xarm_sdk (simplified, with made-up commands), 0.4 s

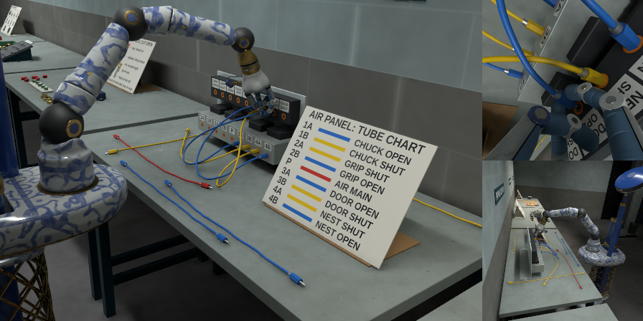R 679 -72 194, 36 -3 -93, 93 1 35, 19, tips 0 28 101, 14 3 145, -9 -1 142. Base. Camera -276 -1269 609, 55 76 -36, 81 -58 2
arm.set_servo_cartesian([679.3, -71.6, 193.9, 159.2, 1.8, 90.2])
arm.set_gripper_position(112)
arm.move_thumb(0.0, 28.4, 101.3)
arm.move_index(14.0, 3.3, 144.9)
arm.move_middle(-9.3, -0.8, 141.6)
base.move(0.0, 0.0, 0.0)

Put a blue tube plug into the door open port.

arm.set_servo_cartesian([683.1, -71.1, 193.9, 159.2, 1.8, 90.2])
arm.set_gripper_position(22)
arm.move_thumb(0.0, 28.5, 102.2)
arm.move_index(-4.3, -1.6, 135.1)
arm.move_middle(8.9, -0.5, 131.9)
base.move(0.1, 0.0, 0.0)
